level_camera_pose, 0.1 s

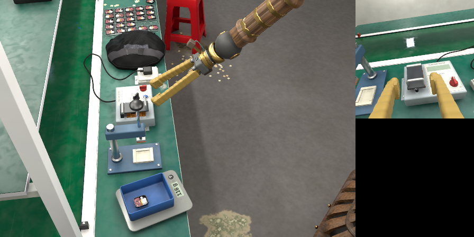R -96 979 1068, -81 58 -9, -11 0 99, 74. Camera 1124, -1 73 69, 100 2 0
R476745517419558491489500599074

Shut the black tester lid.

R481739517420560491489500599074
